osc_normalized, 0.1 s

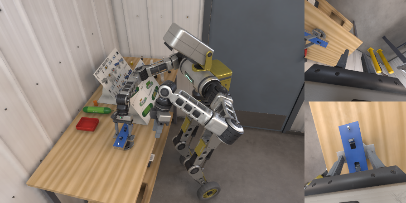R 552 49 938, 18 30 -94, 84 -54 -1, 70. L 425 331 1182, 31 9 -95, 10 99 13, 39. Base. Camera 591 953 1883, -19 -75 -63, -95 31 -7

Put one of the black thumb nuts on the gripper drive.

[0.001, -0.009, 0.082, -0.013, -0.007, 0.000, -0.28, -0.071, 0.009, 0.002, -0.014, 0.000, 0.065, 0.24, 0.000, 0.000, 0.000]
